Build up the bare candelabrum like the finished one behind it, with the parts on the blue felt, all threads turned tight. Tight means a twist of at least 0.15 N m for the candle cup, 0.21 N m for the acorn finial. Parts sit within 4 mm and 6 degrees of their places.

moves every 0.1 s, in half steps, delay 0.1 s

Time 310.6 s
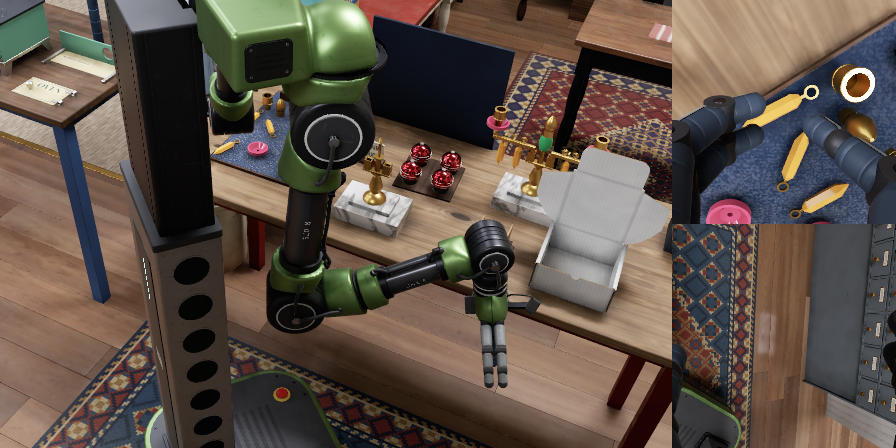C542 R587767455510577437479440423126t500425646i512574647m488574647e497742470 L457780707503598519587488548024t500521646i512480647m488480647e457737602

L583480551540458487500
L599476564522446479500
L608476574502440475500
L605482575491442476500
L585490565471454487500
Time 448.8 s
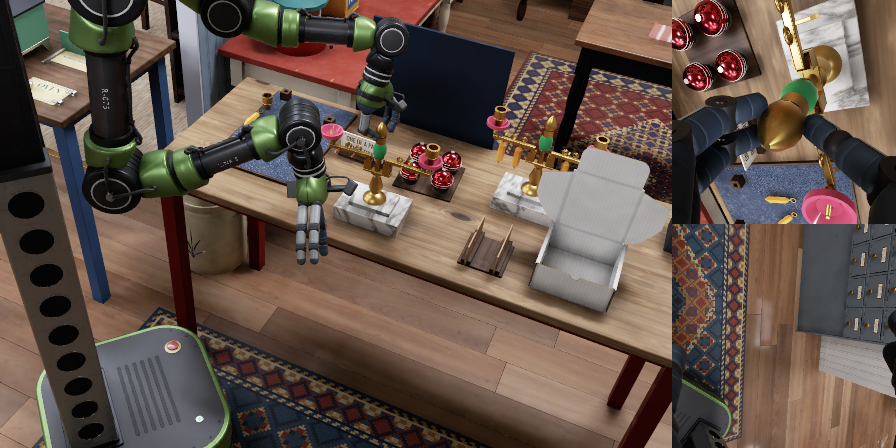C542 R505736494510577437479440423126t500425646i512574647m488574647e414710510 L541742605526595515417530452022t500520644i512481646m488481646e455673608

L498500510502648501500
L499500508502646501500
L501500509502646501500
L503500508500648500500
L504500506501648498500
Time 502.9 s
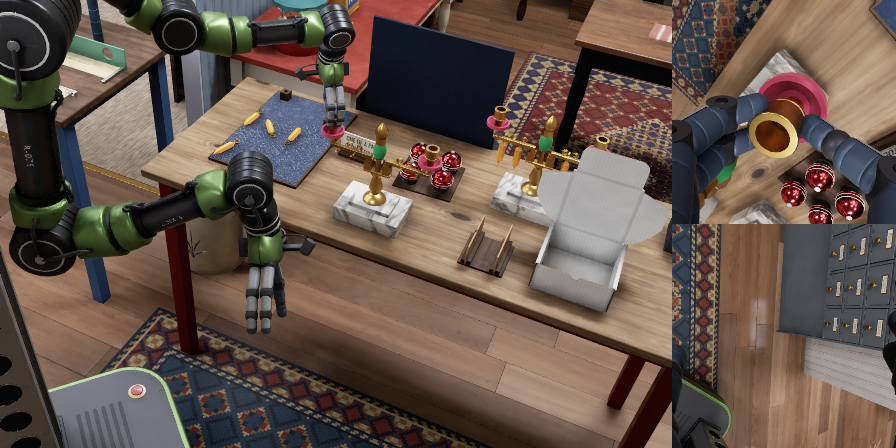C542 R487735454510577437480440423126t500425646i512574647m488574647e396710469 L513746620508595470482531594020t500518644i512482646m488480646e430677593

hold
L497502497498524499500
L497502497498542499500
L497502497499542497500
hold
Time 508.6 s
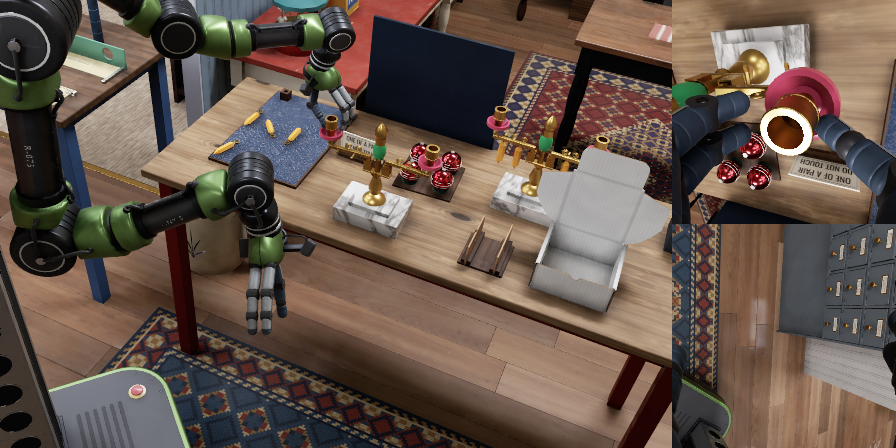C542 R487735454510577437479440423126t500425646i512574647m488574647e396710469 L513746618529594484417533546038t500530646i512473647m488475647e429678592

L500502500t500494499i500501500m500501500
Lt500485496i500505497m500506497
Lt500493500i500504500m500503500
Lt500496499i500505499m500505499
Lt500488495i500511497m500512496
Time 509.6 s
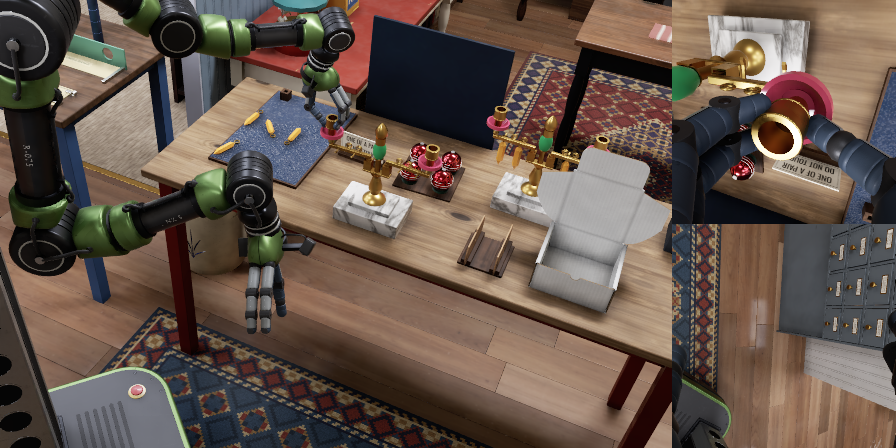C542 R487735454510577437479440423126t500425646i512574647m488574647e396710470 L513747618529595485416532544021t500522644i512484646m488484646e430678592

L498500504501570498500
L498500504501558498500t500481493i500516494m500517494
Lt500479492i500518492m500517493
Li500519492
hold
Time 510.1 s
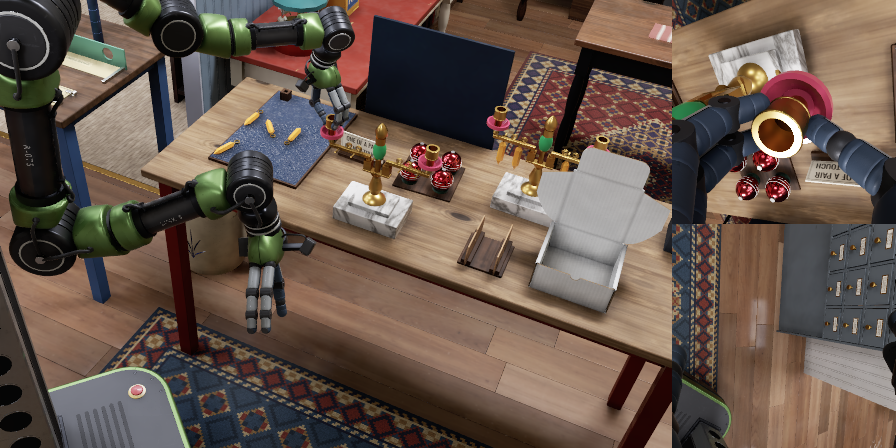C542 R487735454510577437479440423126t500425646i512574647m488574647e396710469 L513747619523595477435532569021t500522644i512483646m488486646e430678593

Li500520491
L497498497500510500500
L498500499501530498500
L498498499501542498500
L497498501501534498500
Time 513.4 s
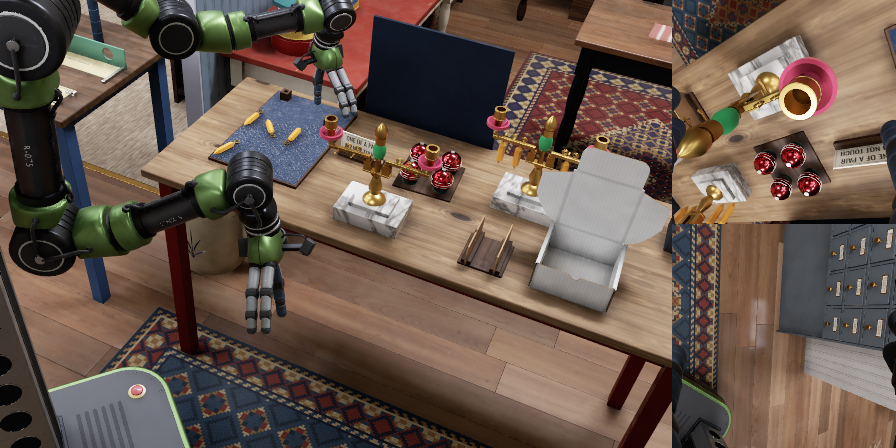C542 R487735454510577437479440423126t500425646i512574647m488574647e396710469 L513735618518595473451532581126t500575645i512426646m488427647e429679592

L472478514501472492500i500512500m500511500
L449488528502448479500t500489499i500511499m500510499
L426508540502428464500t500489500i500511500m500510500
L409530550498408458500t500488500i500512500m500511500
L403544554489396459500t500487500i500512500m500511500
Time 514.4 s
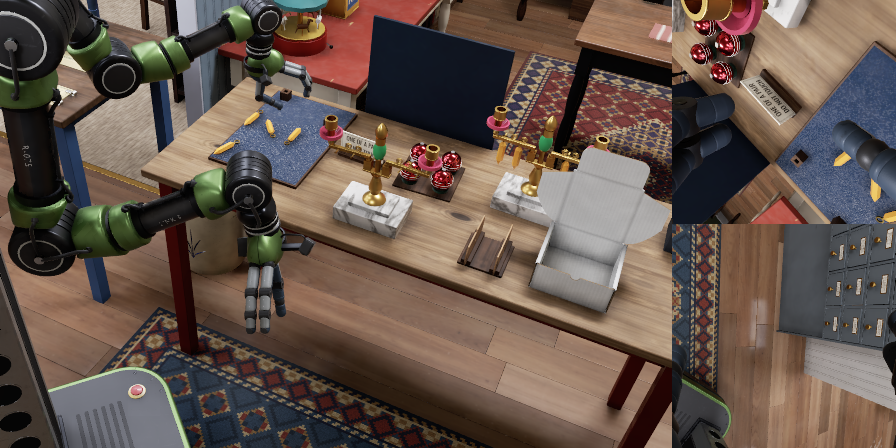C542 R487735454510577437479440423126t500425646i512574647m488574647e396710469 L486744636558581509421558483054t500535634i512466635m488462640e393703591

L422556550447390497500t500490498i500510498m500511494
L421556549448388495500t500498499i500501499m500498500
L421556549448388495500t500494497i500505498m500502498
L422556550450386496500t500498500i500503500m500505499
L422558551451388499500t500495499i500504499m500506498
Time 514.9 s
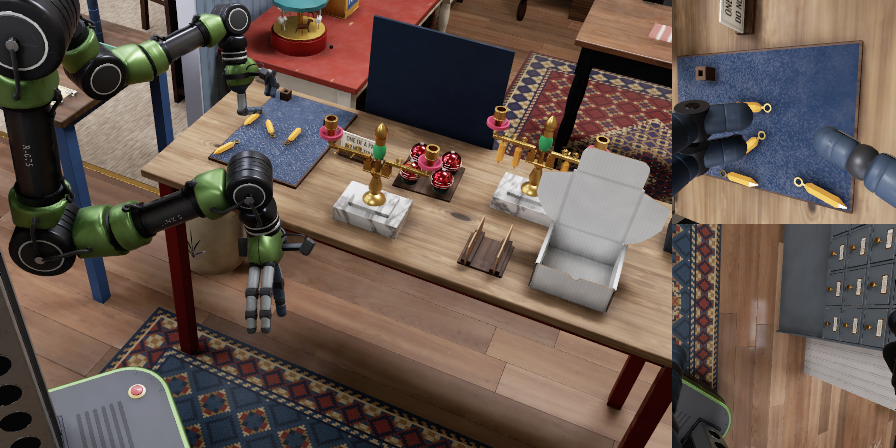C542 R487735454510577437479440423126t500425646i512574647m488574647e396710469 L469757648547586521471538412034t500524628i512475630m488471631e384705592

L423556552451390507500t500491496i500507498m500509497
L426554551449394517500t500501500i500500501m500503500
L434548548451406529500t500503502i500499501
L440544544452420536500t500505503
L449536539459436535500m500499501
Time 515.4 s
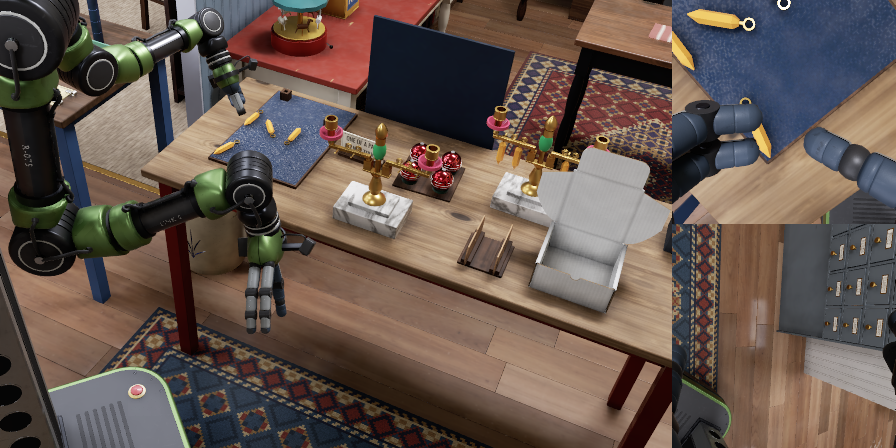C542 R487735454510577437479440423126t500425646i512574647m488574647e396710469 L452769659520597515544504410027t500522629i512478630m488478630e383704599

L455530533469448528500
L464524524481460518500
L471518516491472511500
L482510507498484506500
hold
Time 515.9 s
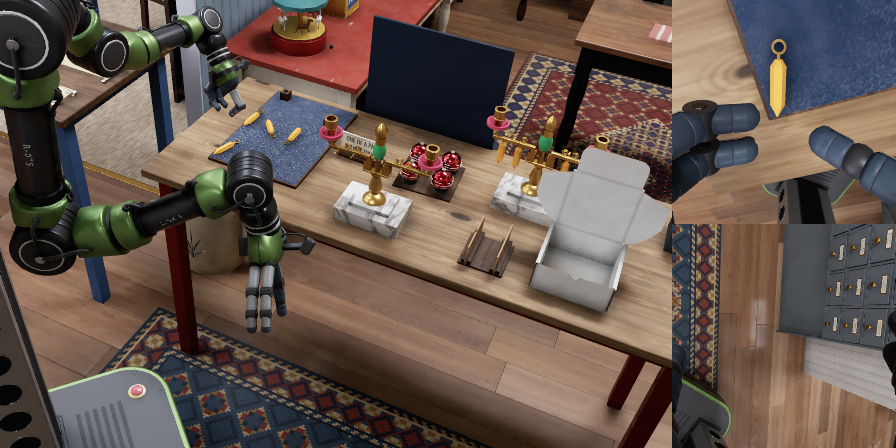C542 R487735454510577437479440423126t500425646i512574647m488574647e396710470 L444775665501600499572499430029t500523629i512478630m488478631e385700607

L498502499
hold
hold
hold
hold
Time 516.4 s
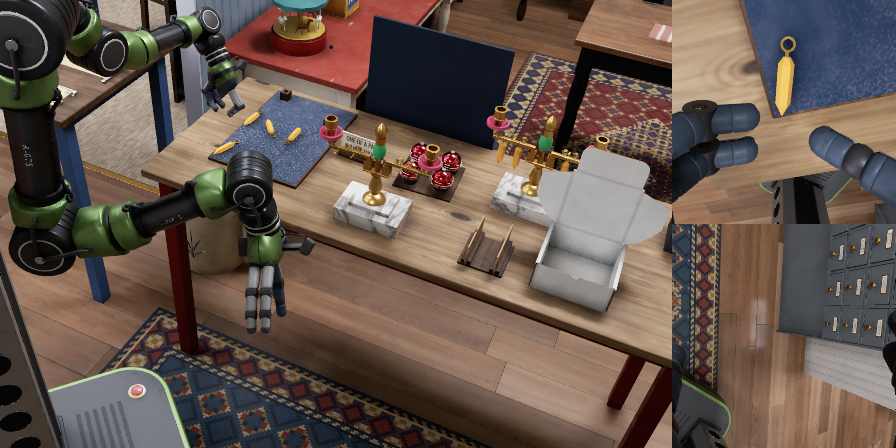C542 R487735454510577437479440423126t500425646i512574647m488574647e396710469 L443775665500600499573499431029t500523629i512478630m488478631e385700607

R499506497 L499504497
R499518497e504516500 L499516497e500516500
R499536497e504534500 L498534499e500534500
R498554499e502550501 L498552499e502548501
R498564499e500552500 L498564499e501552503
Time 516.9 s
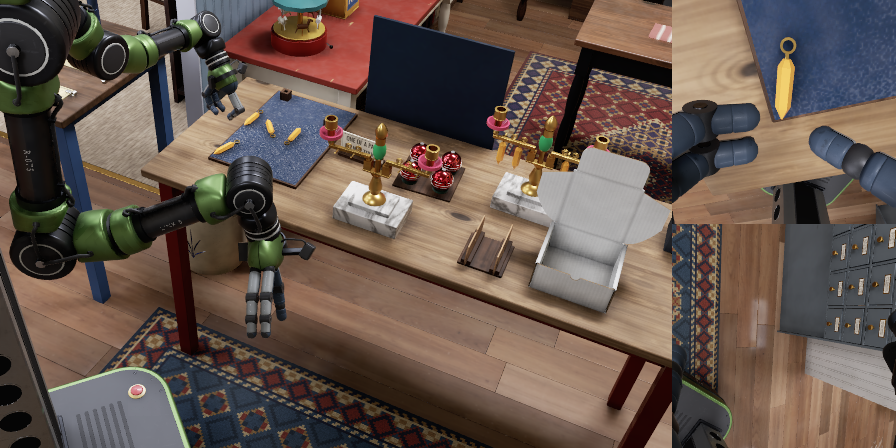C542 R487740454510577437479440423126t500425646i512574647m488574647e396714469 L443780665501600499573499431029t500523629i512478630m488478631e385705607

R498562499e500552500 L500562500e501550503
R499558497e502552501 L499556497e502550501
R499552497e504552500 L499550497e500550500
R499546497e506552501 L499544497e499552497
R498534499e508548501 L499532497e499548497
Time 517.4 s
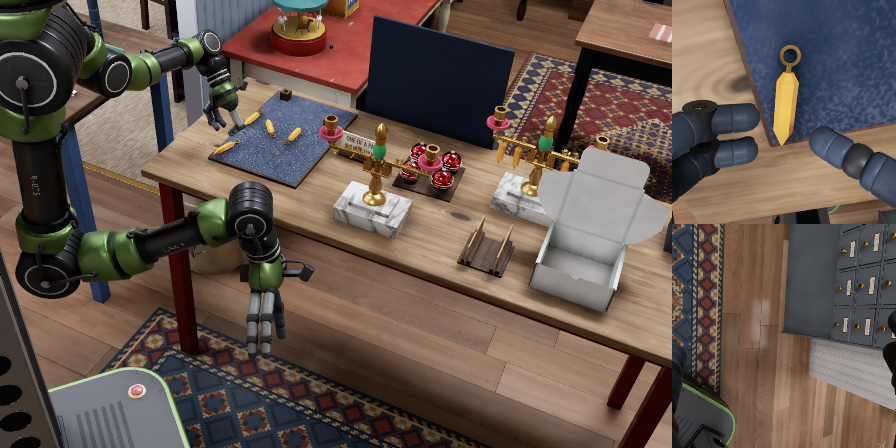C542 R487753454510577437479440423126t500425646i512574647m488574647e396726469 L443792665501600499573499431029t500523629i512478630m488478631e385716607

hold
L498506499
R499502497
L498502499
hold
hold
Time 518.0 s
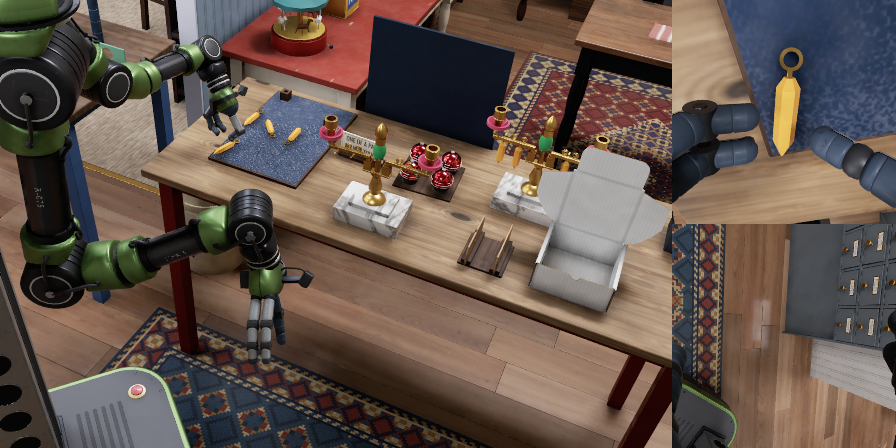C542 R487755454510577437479440423126t500425646i512574647m488574647e396729470 L443794665501600499573499431029t500523629i512478630m488478631e385720607

L501514498
L500528496502498501500
L500538496
L499540497
L500536500
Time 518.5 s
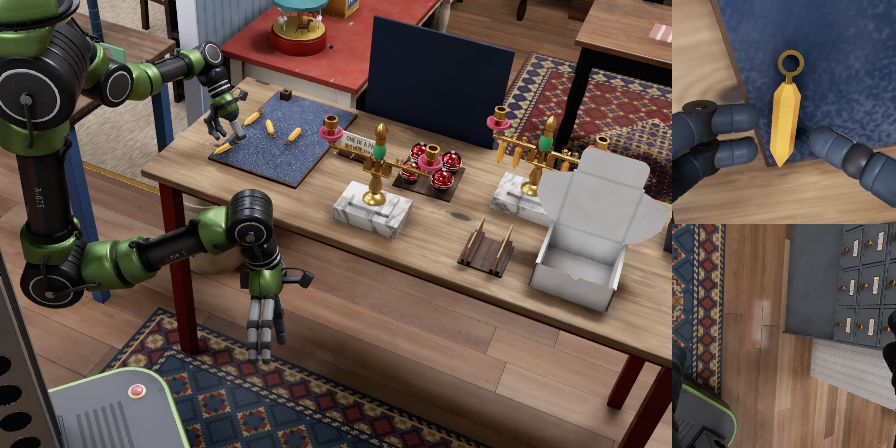C542 R487755454510577437479440423126t500425646i512574647m488574647e396729470 L443799665500600500573500432029t500523629i512478630m488478631e385719608

L498530499t500496500i500504500m500504500
L499518497500498500500t500495500i500505500m500505500
Lt500495500m500505500
L499502497500500500500t500495500i500505500m500505500
L498502499t500495500i500505500m500505500
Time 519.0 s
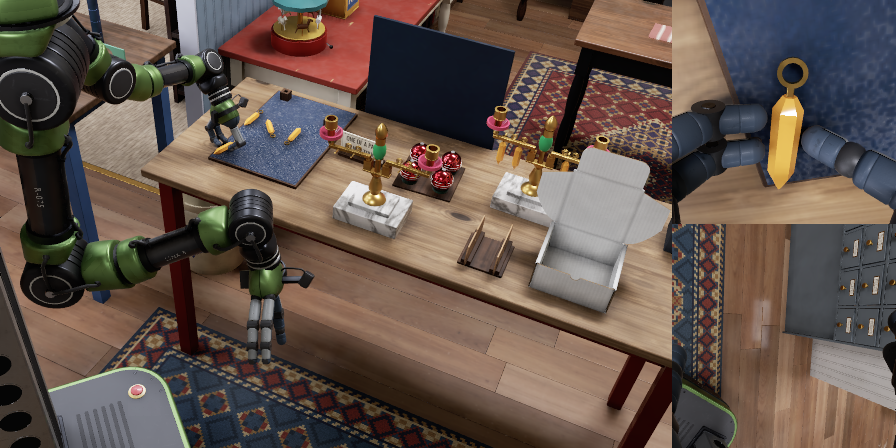C542 R487755454510577437479440423126t500425646i512574647m488574647e396729470 L443803665500600500574500432018t500518629i512483630m488483631e386718609

Lt500495500i500505500m500505500
Lt500495500i500505500m500505500
Lt500499500i500501500m500501500
Lt500498498i500501499m500502499
Lt500497497i500502498m500502498
Lt500495497i500503498m500503498
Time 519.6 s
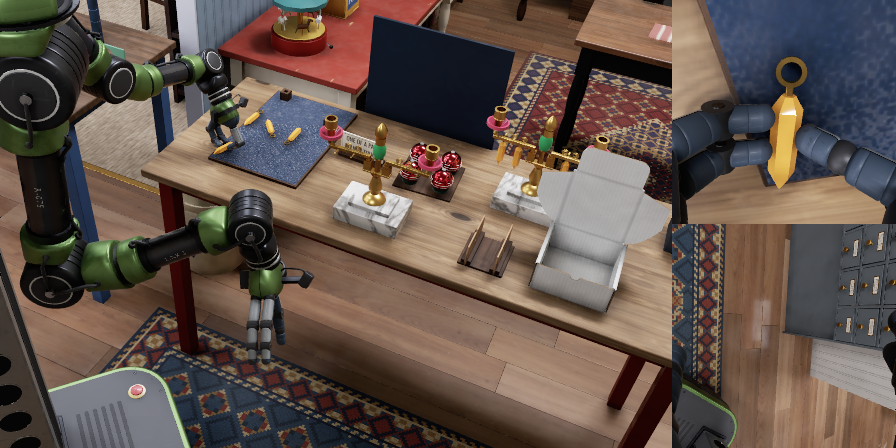C542 R487755454510577437479440423126t500425646i512574647m488574647e396729470 L443803665500600500573500432011t500515630i512486631m488486631e386718609

Lt500496498i500503499
L501502498
hold
hold
hold
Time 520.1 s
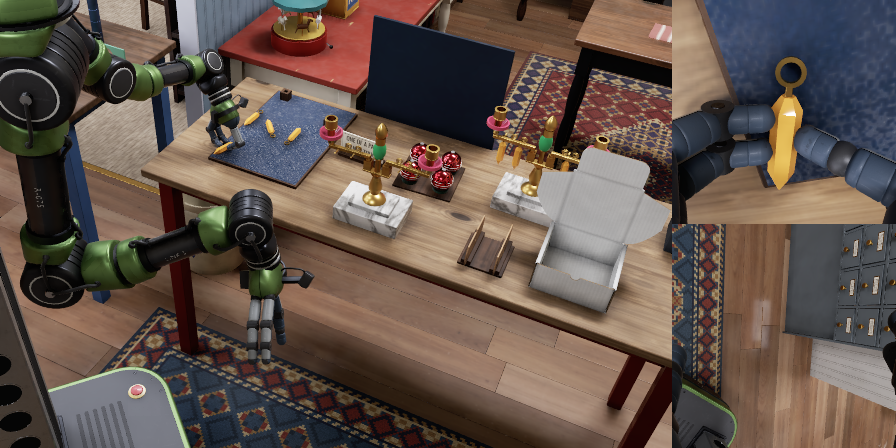C542 R487755454510577437479440423126t500425646i512574647m488574647e396729470 L443803665500600500573500432011t500514629i512486630m488486631e386718609

L499484497500504500500
L501466494504510500500
L503450482516530498500t500497499m500503499
L506446466529554497500
L509452447545576497500i500504498
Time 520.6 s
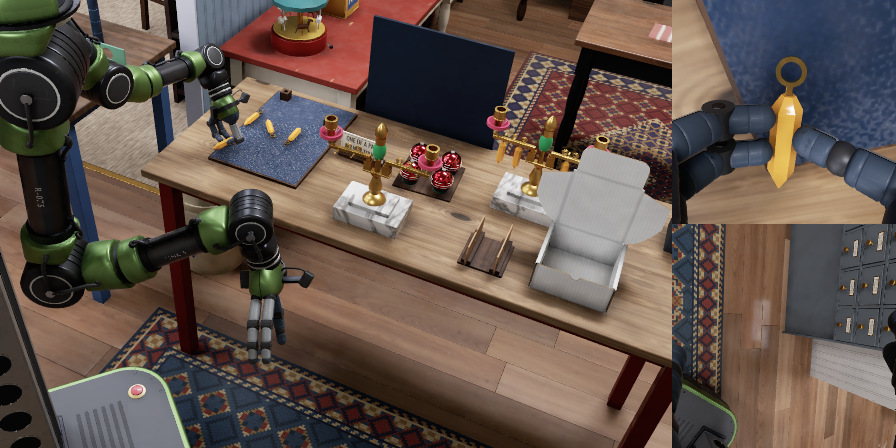C542 R487755454510577437479440423126t500425646i512574647m488574647e396729470 L444796663501600508562505422010t500513629i512487631m488487631e384722603

L513458434555592498500
L514466426561600504500
L515472424564604514500
L516478426563604527500
L517482429560602537500
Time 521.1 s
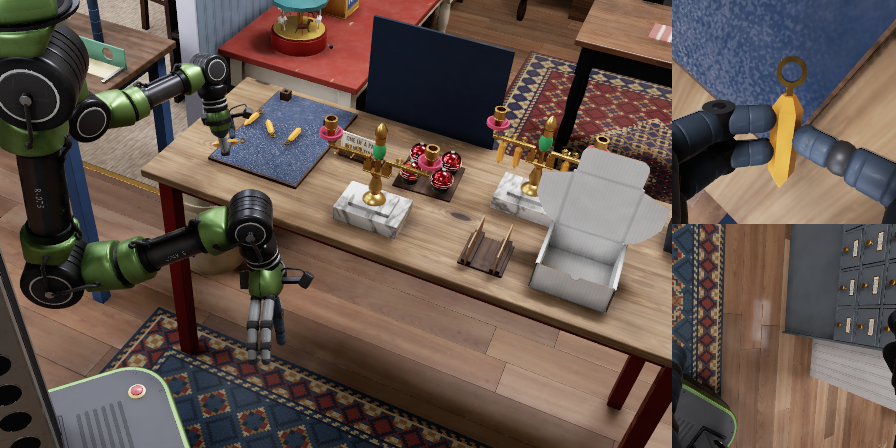C542 R487755454510577437479440423126t500425646i512574647m488574647e396729469 L448788649516588545493546412009t500514629i512487631m488487631e375728582

L516484431558598547500
L516486433559594556500
L515486435558590564500
L516488437555586569500
L516488437555582576500
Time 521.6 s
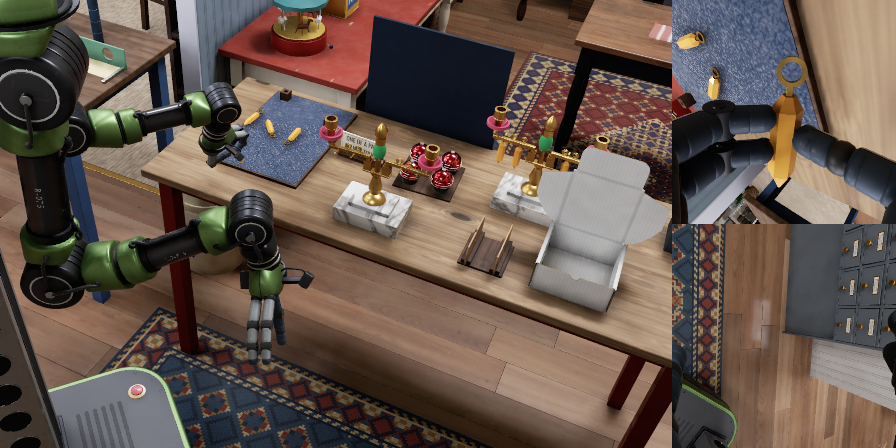C542 R487755454510577437479440423126t500425646i512574647m488574647e396729469 L452784634524572565423555468009t500514629i512487631m488487631e371729574

L515490439553580579500
L515490439552576583500
L515490439553572586500
L515490439551570589500
L514490441550566593500
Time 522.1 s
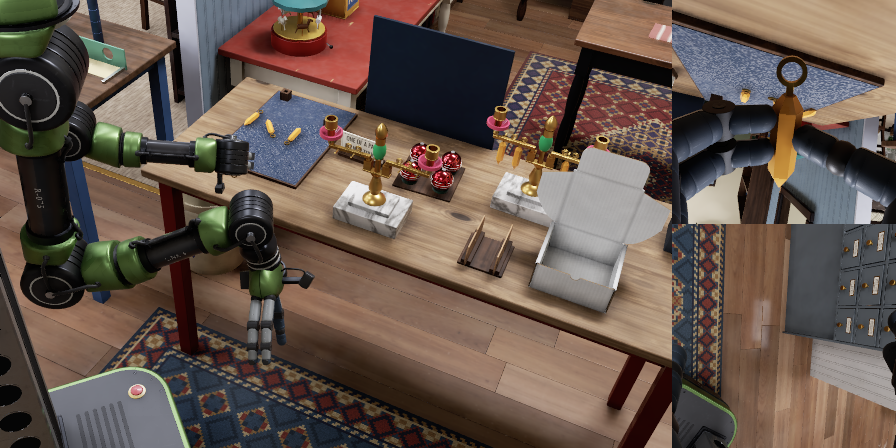C542 R487755454510577437479440423126t500425646i512574647m488574647e396729469 L455782621524558577406495533009t500514629i512487631m488487631e375729571

L514490441548564597500
L514490441548560597500
L514492441547558598500
L514492441546554600500
L514492441547552603500
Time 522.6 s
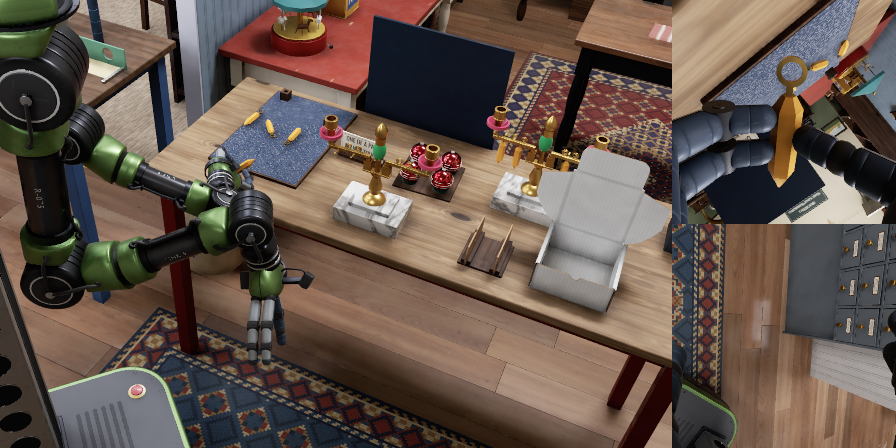C542 R487755454510577437479440423126t500425646i512574647m488574647e396729469 L459779608523546586459425552009t500514629i512487631m488487631e378729567

L515492439547550605500
L513492438547548605500
L514492436549546605500
L515492435551546604500
L516490431554546603500
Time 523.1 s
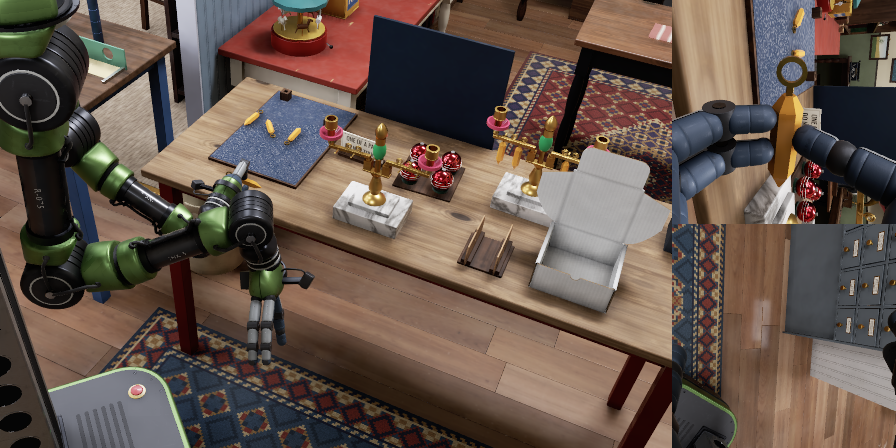C542 R487755454510577437479440423126t500425646i512574647m488574647e396729469 L463777594523532592544412519009t500514629i512487631m488487631e374729566

L516490426559544601500
L515488424561542596500
L517488425561538587500
L516488426556534578500
L516490433549528564500
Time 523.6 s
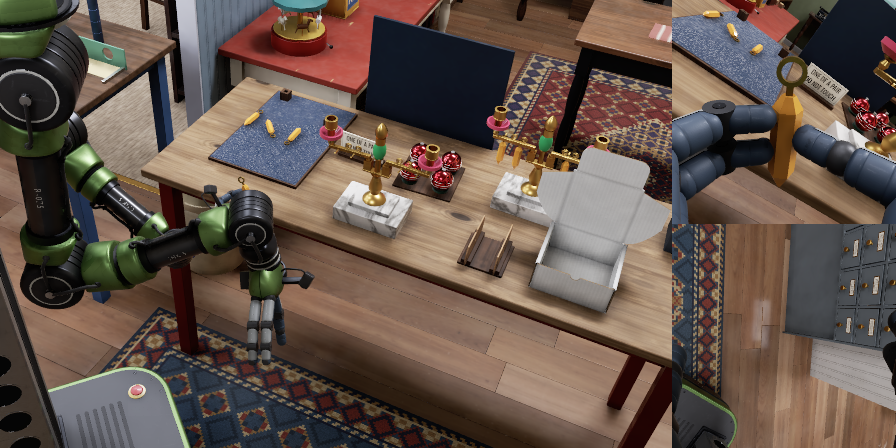C542 R487755454510577437479440423126t500425646i512574647m488574647e396729469 L467773578536510593589466469009t500514629i512487631m488487631e367730568

L514490443542522550500
L511492455531516535500
L507494468522510525500
L503498482
hold
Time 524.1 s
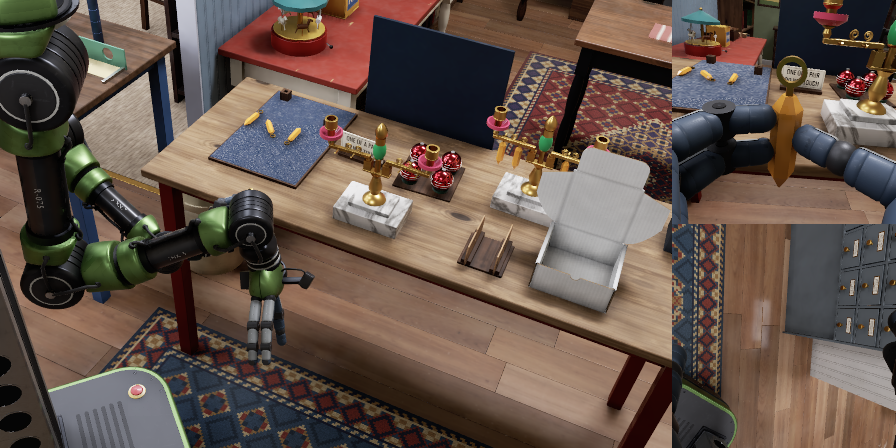C542 R487755454510577437479440423126t500425646i512574647m488574647e396729470 L470771568545500589589499455009t500514629i512487631m488487631e366730568

hold
L498502499500502500500
hold
hold
L497500501
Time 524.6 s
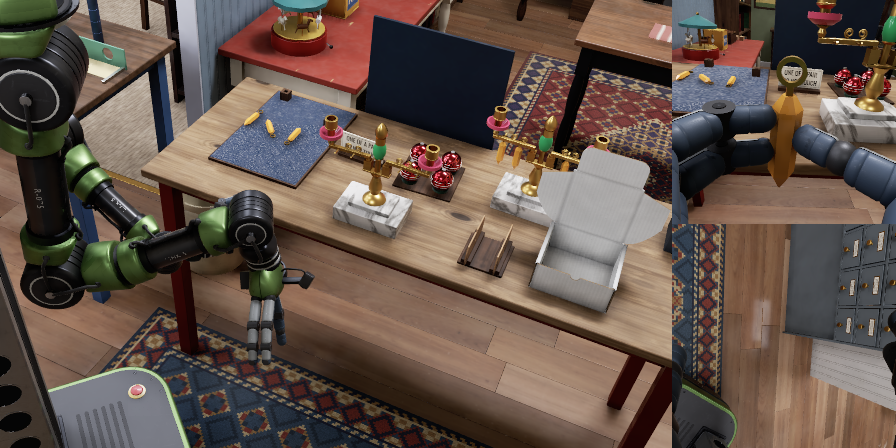C542 R487755454510577437479440423126t500425646i512574647m488574647e396729470 L470771568546500589589500454009t500514629i512487631m488487631e366730568

B505498500
B513495500
B523492500
B532489500
B541486500
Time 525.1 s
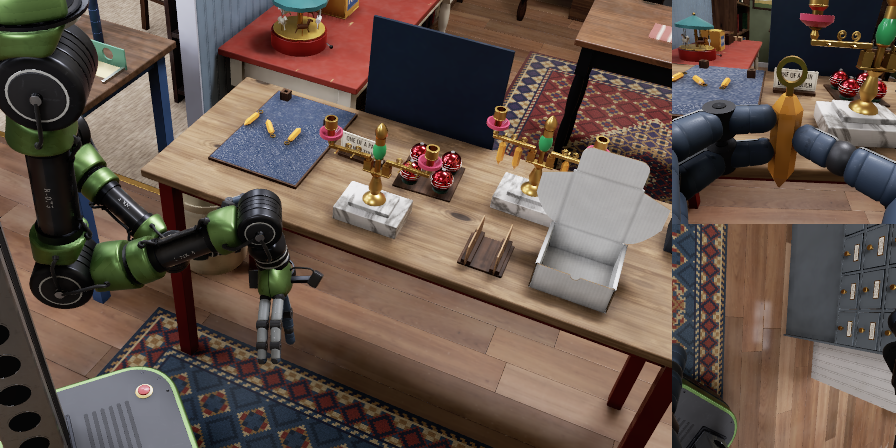C542 R495754455510577437479440423126t500425646i512574647m488574647e405729470 L478771569546500589589500454009t500514629i512487631m488487631e374730569

B548483500
L504504502500498500500 B554481500
B558479500
B560479500
B561479500
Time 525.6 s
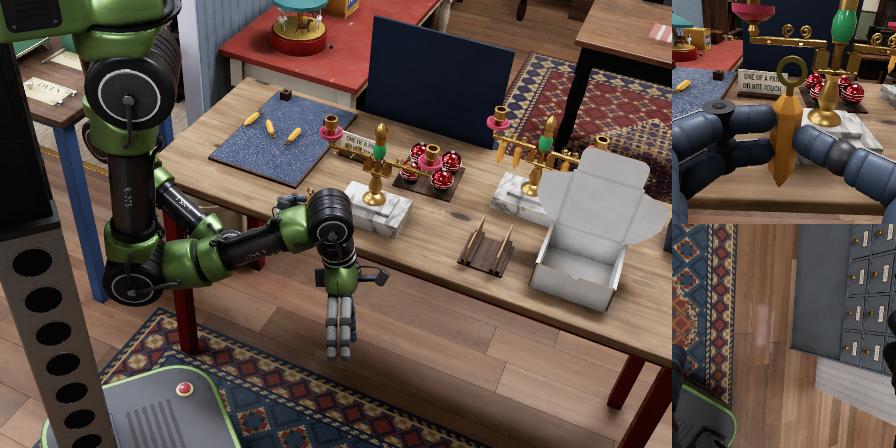C542 R527755457510577437479440423126t500425646i512574647m488574647e436729473 L509771572545500589589500455009t500514629i512487631m488487631e405730571

L498502499 B561479500
B559479500
Lm500504498 B555480500
B550482500
B544484500
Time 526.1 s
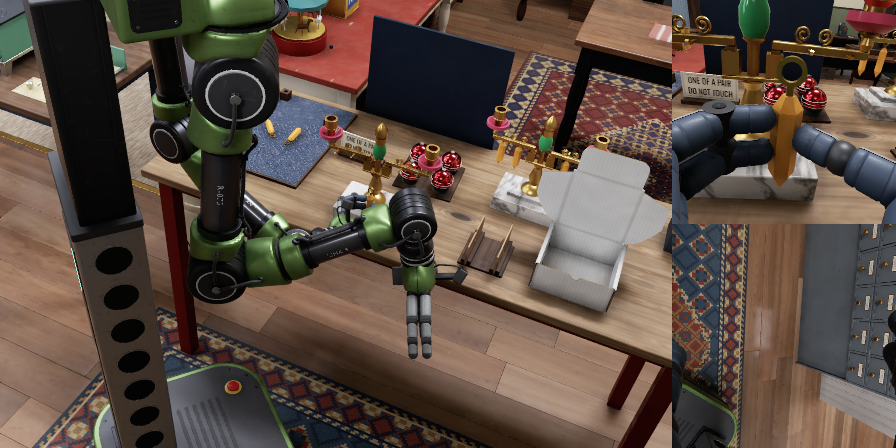C542 R559755460510577437480440423126t500425646i512574647m488574647e468729476 L542771574545500589589500455009t500514629i512487631m488487631e437730574

B537487500
B528490500
B519494500
B509497500
hold
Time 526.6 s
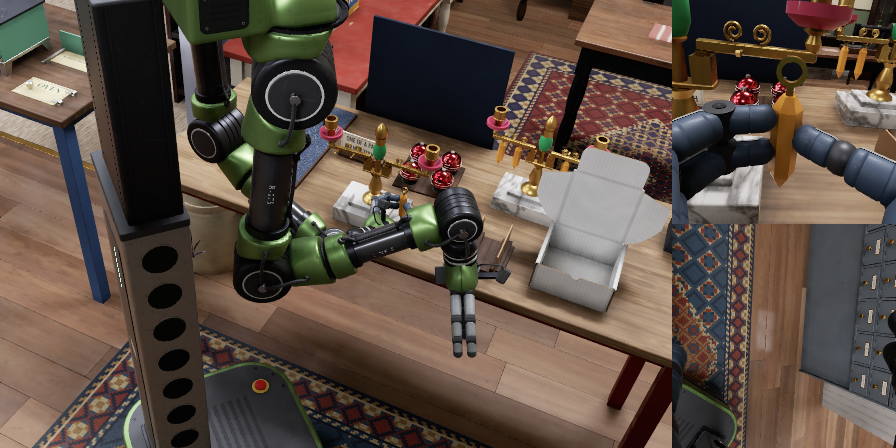C542 R574755462510577437480440423126t500425646i512574647m488574647e482729477 L556771576545500589589500455009t500514629i512487631m488487631e451730576

hold
hold
hold
hold
L510498517
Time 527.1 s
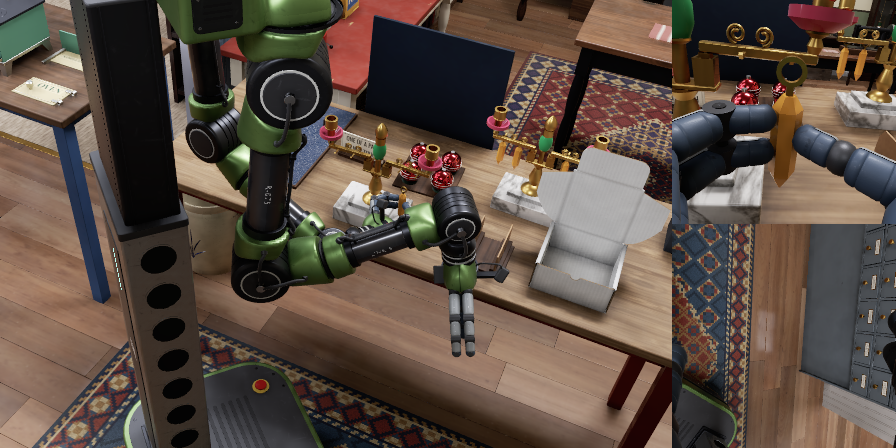C542 R573755461510577437479440423126t500425646i512574647m488574647e482729477 L555771576545500589589500455009t500514629i512487631m488487631e451730575

L517494531
L524498545
L527506549
L523510543
L517508531
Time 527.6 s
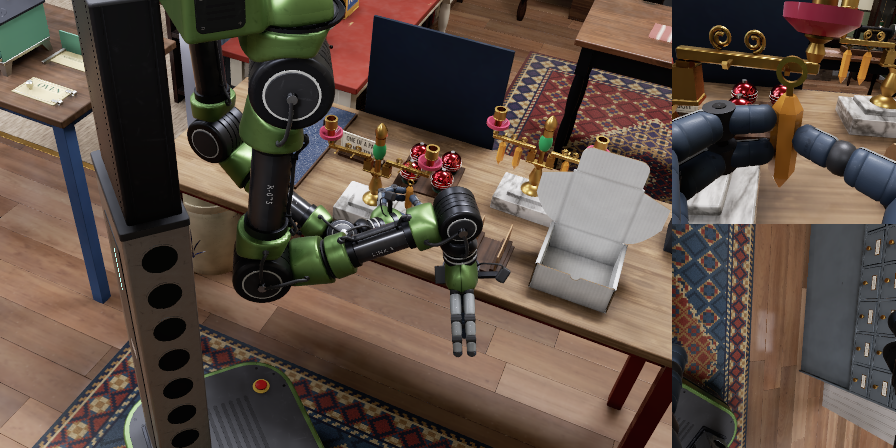C542 R573755462510577437479440423126t500425646i512574647m488574647e482729477 L560771584545500589589500455009t500514629i512487631m488487631e452730576

L508504517
hold
hold
hold
hold
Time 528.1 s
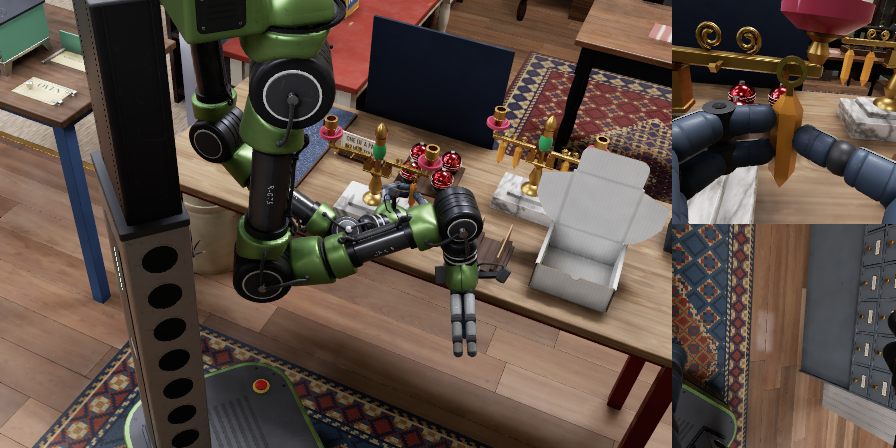C542 R573755462510577437479440423126t500425646i512574647m488574647e482729477 L561771586545500589589500455009t500514629i512487631m488487631e452730576

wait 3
L499504508499498502500
L500508515
L503510519499496502500
L504510517
L505508513t500497500i500504497
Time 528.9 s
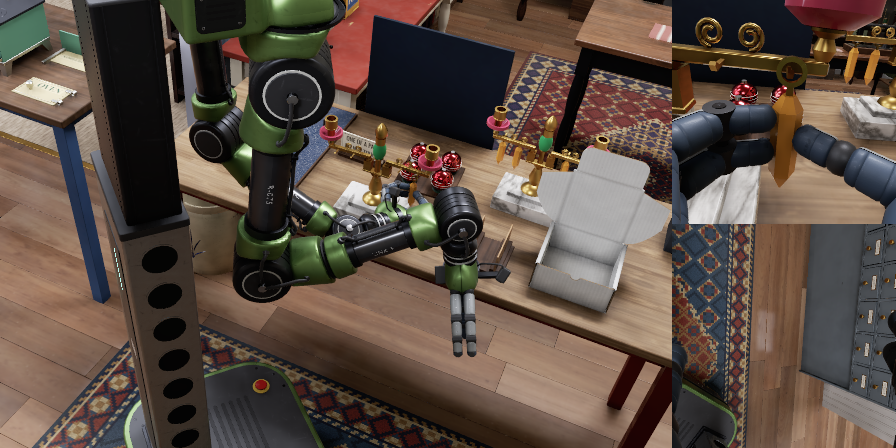C542 R573755462510577437479440423126t500425646i512574647m488574647e482729477 L562772589544501590590501456009t500514629i512487631m488487631e453730576

L503508512
L503508512
L502508512
L501508507
hold
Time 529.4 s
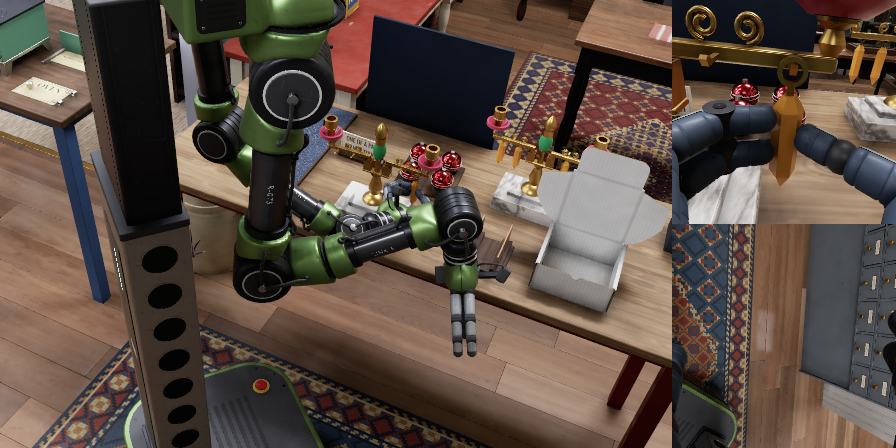C542 R573755462510577437479440423126t500425646i512574647m488574647e482729477 L563774591544501590590501456010t500514630i512487630m488487631e454730576

hold
hold
Lt500497498i500503498m500502498
Lt500499499i500501499m500501499
Lt500501500i500499500m500499500
L496502498t500502500i500498500m500498500
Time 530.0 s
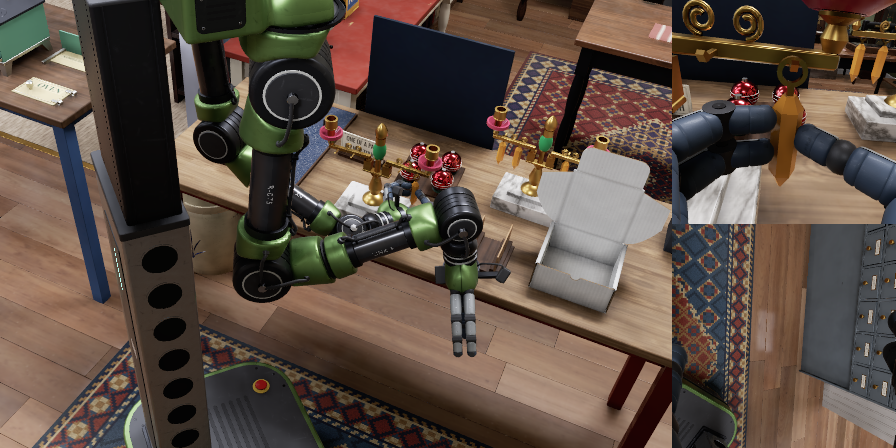C542 R573755462510577437479440423126t500425646i512574647m488574647e482729477 L563774591544501590590501456010t500515630i512487630m488487630e454730576

L488500482t500504500i500496500m500496500
L479500463t500505500i500496500m500495500
L468498443496504498500m500497500
L457490434493506495500t500503499i500497500m500496500
L430474435483508488500t500504499i500495500m500495500
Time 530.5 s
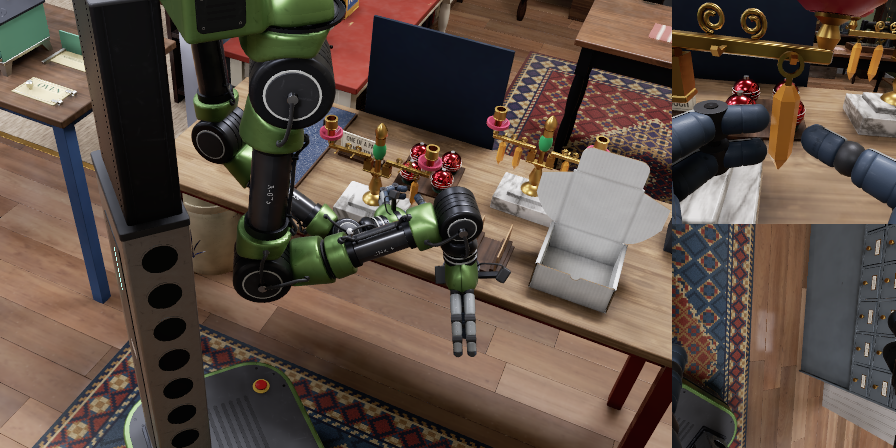C542 R573755462510577437479440423126t500425646i512574647m488574647e482729477 L560774585545502589589500455020t500520630i512483630m488482631e452730576

L404458446471508481500
L377446472458502476500
L364440498450492470500
L356442526444480468500
L358448548441468464500
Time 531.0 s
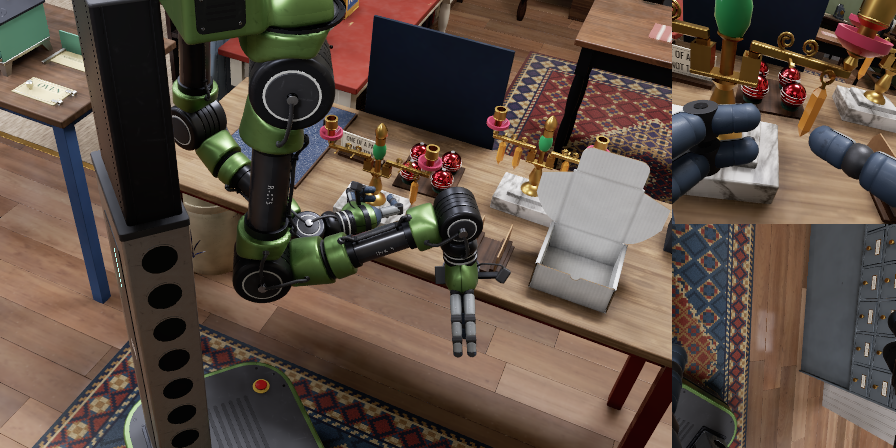C542 R573755461510577437479440423126t500425646i512574647m488574647e482729477 L537764577547518586587474458028t500523629i512478630m488478631e433728592

L363456567439452459500
R498502499 L370462581439436454500
L380472592441420451500
L390480599444408448500
L401488604451398447500
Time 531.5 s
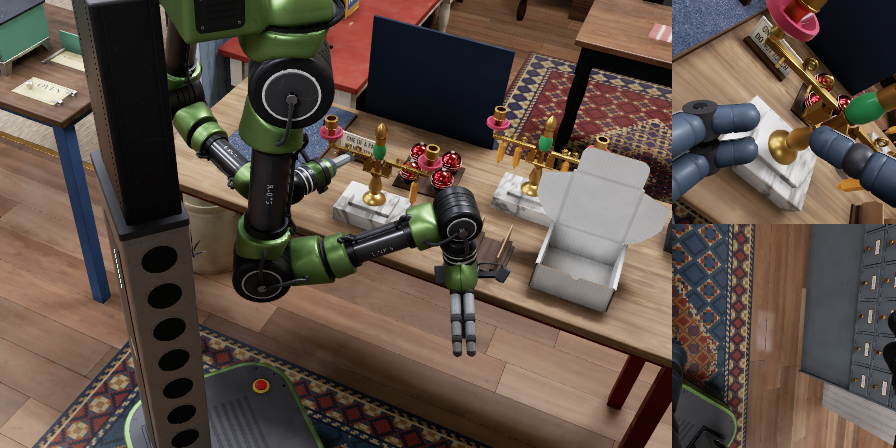C542 R573755462510577437479440423126t500425646i512574647m488574647e482729477 L508756593522547585578439514029t500523629i512478630m488478631e422723603

L413494607457394447500
L425500605464394448500
L434504604470396448500
L439510607477398447500
L444514611484400445500
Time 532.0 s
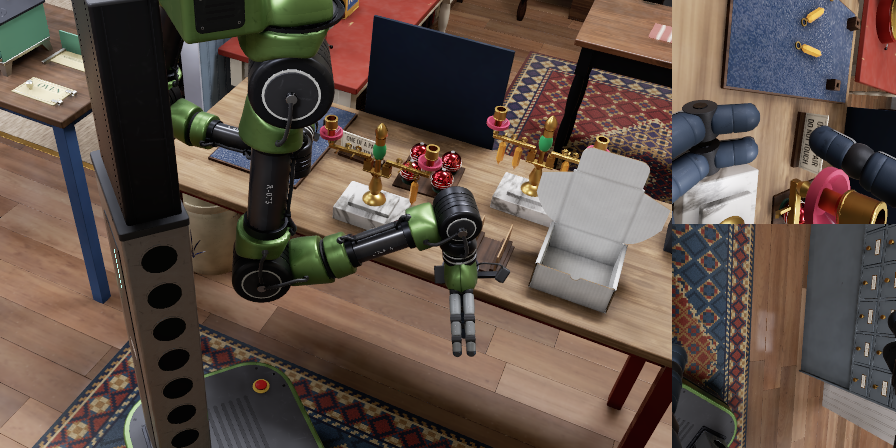C542 R573755462510577437479440423126t500425646i512574647m488574647e482729477 L490755615484572568515434573029t500524629i512478630m488478631e413723586

L448520617490402441500
L449526624495402439500
L451532631499404436500
L453540641502404434500
L456550649504408434500
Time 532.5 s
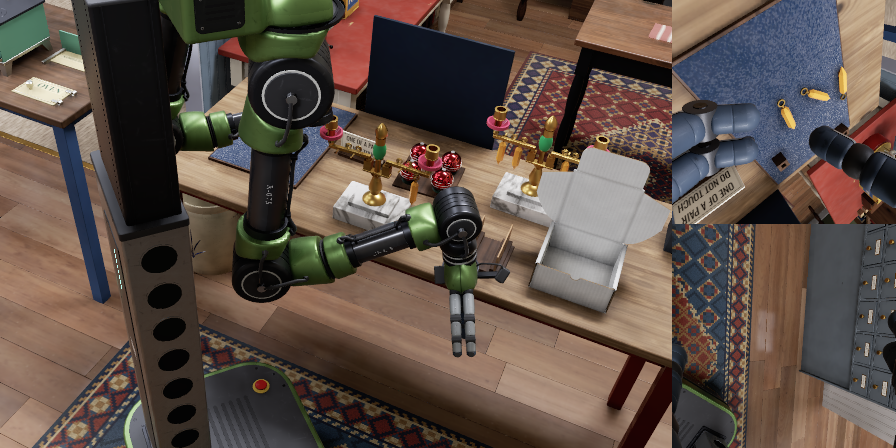C542 R573755461510577437479440423126t500425646i512574647m488574647e482729477 L479761640478586546435452559029t500524629i512478630m488478631e427727567

L461558653501412437500
L468566652490418446500
L474574648478424456500
L482580640466432464500
L486582625459442474500
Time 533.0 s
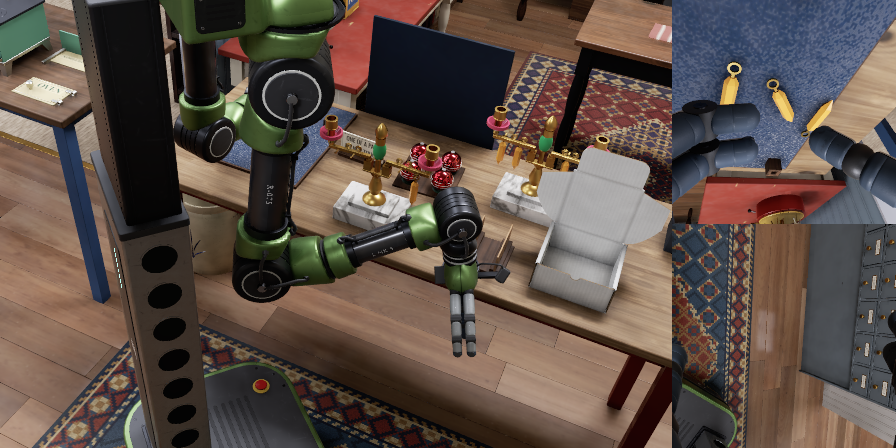C542 R573755461510577438479440423126t500425646i512574647m488574647e482729477 L473775671492595529401489507029t500524629i512478630m488478631e451730585

L491576598460454483500
L494570569468466489500
L496560544477476492500
L498546521487484495500
L499530508493490497500
